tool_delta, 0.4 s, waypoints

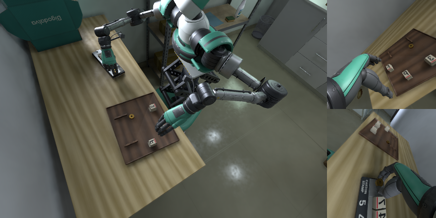R -239 740 688, 1 100 0, 31 0 -95, 20, tips 14 30 124, 23 65 125, 6 64 124, -9 40 62, -21 39 56. L 83 611 280, 0 100 1, 92 0 40, 96, tips 15 12 123, 21 -106 124, 4 -106 125, -13 -107 122, -28 -104 102. Base. Camera 786, 8 86 50, 100 -9 0

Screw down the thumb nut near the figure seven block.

R501502501500500607485t504515496i499493498m500495498r500500497l501501498 L499500500 B500500500
